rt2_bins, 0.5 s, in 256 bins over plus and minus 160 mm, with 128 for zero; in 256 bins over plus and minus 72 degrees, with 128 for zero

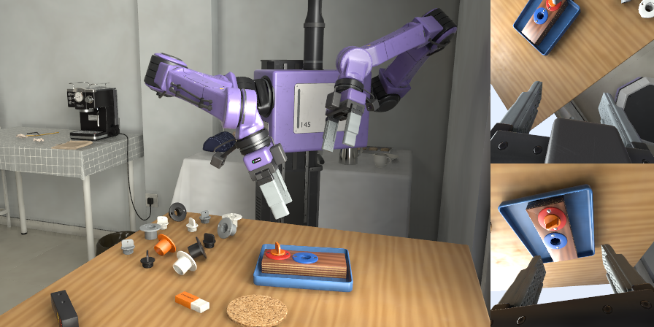R 575 -335 124, 21 37 -91, -88 48 -1, 78. L 438 -130 214, 31 -34 -89, -95 -5 -31, 80. Camera 1406 -712 406, -92 33 -21, 34 94 0

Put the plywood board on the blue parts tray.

0 122 129 135 128 128 128 44 128 128 128 128 128 128 37
